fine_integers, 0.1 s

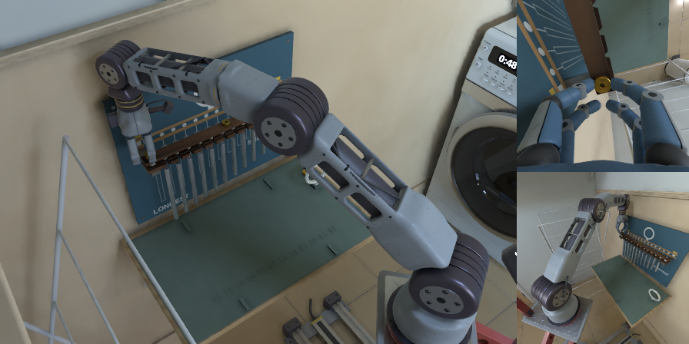R 947 -210 354, 1 -1 -100, -52 85 -1, 20, tips 18 -18 146, 18 18 146, -18 12 145, -18 -11 145. Base. Camera 505 582 1165, 14 -69 -71, -98 -19 -1
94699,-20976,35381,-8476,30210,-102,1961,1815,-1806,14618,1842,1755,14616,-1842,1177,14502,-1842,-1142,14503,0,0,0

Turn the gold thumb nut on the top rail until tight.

94967,-21832,35381,-643,31381,21,200,1815,2094,12118,1842,-3145,10816,-1842,-3223,10802,-1842,3258,10803,-1,5,-3
